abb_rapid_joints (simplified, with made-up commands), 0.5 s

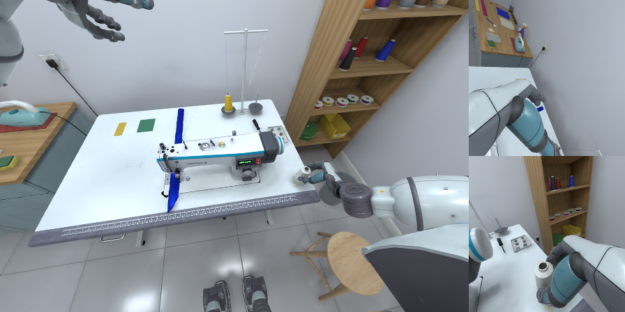R joints 59 89 -96 130 -22 -49 165, 464 -401 76, 46 44 -77, 68 -73 -1, 45, tips 22 24 153, 29 89 154, 6 90 154. L joints 95 49 -49 126 -131 98 -26, 710 157 605, 68 -59 -43, -43 -80 42, 119, tips 21 14 152, 30 -130 154, 6 -130 154. Torso joints 514. Base. Head -10 54. Camera 164 -13 716, 58 -10 -81, -18 -98 0
T_ROB_R: MoveAbsJ [58.9,89.0,-96.2,130.4,-22.5,-49.0,165.1], v10, fine, tool0;
T_ROB_R: g_MoveTo 44.6;
T_ROB_R: Set_thumb [21.7,24.5,153.3];
T_ROB_R: Set_index [29.3,89.2,154.5];
T_ROB_R: Set_middle [5.9,89.7,154.4];
T_ROB_L: MoveAbsJ [94.5,49.0,-49.3,126.1,-131.4,98.2,-25.7], v10, fine, tool0;
T_ROB_L: g_MoveTo 119.0;
T_ROB_L: Set_thumb [21.5,13.6,151.9];
T_ROB_L: Set_index [29.9,-129.6,153.6];
T_ROB_L: Set_middle [5.8,-130.1,154.5];
Set_torso [513.5];
Set_base [0.0,0.0,0.0];
Set_head [-10.1,54.0];

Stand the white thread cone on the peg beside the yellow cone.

T_ROB_R: g_MoveTo 26.2;
T_ROB_R: Set_thumb [23.5,49.2,147.7];
T_ROB_R: Set_index [29.4,73.7,151.1];
T_ROB_R: Set_middle [5.8,80.9,152.2];
T_ROB_L: Set_thumb [21.3,13.5,151.9];
Set_head [-10.2,54.0];
